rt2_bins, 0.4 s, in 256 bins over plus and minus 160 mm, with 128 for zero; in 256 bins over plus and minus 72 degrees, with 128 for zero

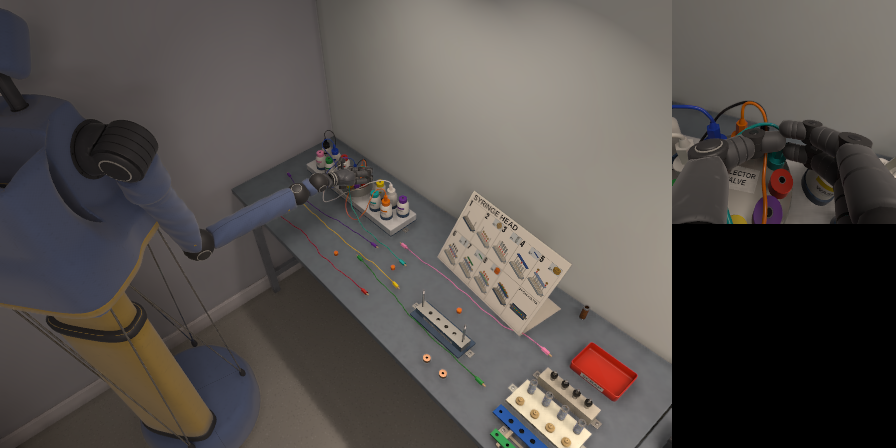R 787 -716 133, 73 -61 -32, -57 -79 20, 0, tips 0 -9 158, 15 4 160, -15 10 162. Base. Camera -763 -1083 1402, 67 24 -70, 23 -97 -10

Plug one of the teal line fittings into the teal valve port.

0 128 129 129 128 128 128 226 128 103 140 128 154 137 128 151 136 128 128 128
